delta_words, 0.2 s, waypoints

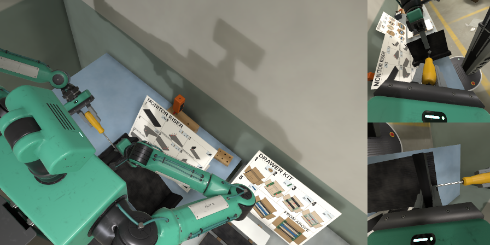R -112 1104 466, -45 81 38, -62 -58 53, 16. L -220 1041 563, 62 59 -52, -79 40 -47, 27. Base. Camera 1378, 12 86 49, 99 -14 0

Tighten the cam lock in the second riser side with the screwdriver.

R up 1 tipaway 0 close 15 L up 1 away 1 tipnear 29 ccw 27 tipleft 25 close 27 B500500500
